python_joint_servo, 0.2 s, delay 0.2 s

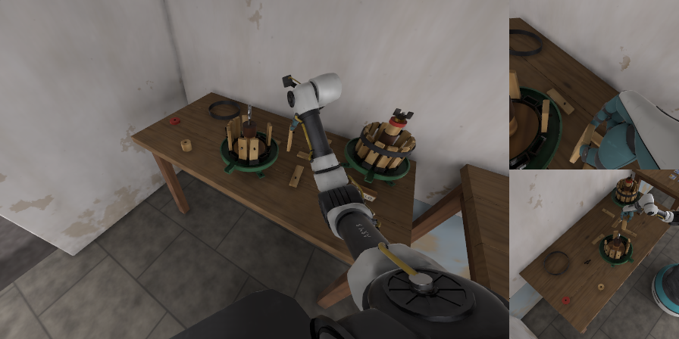R joints 45 32 88 17 -92 41, 595 -460 224, 17 20 -96, 74 -67 -1, 16, tips 16 25 124, 15 67 126, 6 45 64, -10 42 56, -22 42 51. Torso joints 311. Base. Head -26 43. Camera 96 -42 632, 61 -32 -72, -44 -90 2
arm.servo_j([0.778, 0.552, 1.539, 0.302, -1.612, 0.715])
arm.gripper.move(0.016)
arm.move_thumb(0.016, 0.025, 0.124)
arm.move_index(0.015, 0.067, 0.126)
arm.move_middle(0.006, 0.045, 0.064)
arm.move_ring(-0.010, 0.042, 0.056)
arm.move_little(-0.022, 0.042, 0.051)
torso.move(0.311)
base.move(0.000, 0.000, 0.000)
head.move(-0.453, 0.751)

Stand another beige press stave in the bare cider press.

arm.servo_j([0.827, 0.400, 1.529, 0.170, -1.597, 0.769])
arm.gripper.move(0.001)
arm.move_thumb(0.017, 0.036, 0.122)
arm.move_index(0.016, 0.055, 0.123)
arm.move_ring(-0.010, 0.042, 0.057)
arm.move_little(-0.021, 0.042, 0.051)
head.move(-0.452, 0.752)
